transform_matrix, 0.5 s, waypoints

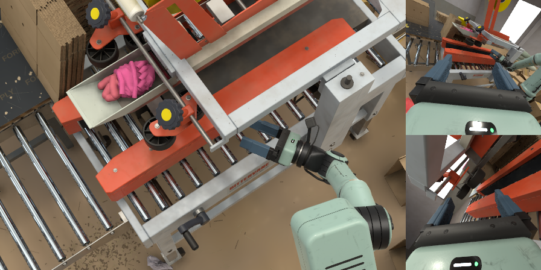R 205 -464 928, 98 -21 4, -14 -76 -63, 94. L 255 86 1047, 33 -94 -7, -91 -34 22, 94. Camera 164 101 2480, 10 -33 -94, -98 -19 -3
right matrix: -0.163 -0.142 0.976 0.205 -0.612 -0.761 -0.213 -0.464 0.774 -0.632 0.037 0.928; gripper: 0.094
left matrix: 0.233 -0.915 0.331 0.255 0.010 -0.338 -0.941 0.086 0.973 0.222 -0.069 1.047; gripper: 0.094

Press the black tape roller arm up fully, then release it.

right matrix: -0.159 -0.140 0.977 0.204 -0.613 -0.762 -0.209 -0.463 0.774 -0.633 0.036 0.929
left matrix: 0.233 -0.914 0.331 0.256 0.010 -0.338 -0.941 0.086 0.972 0.222 -0.070 1.047
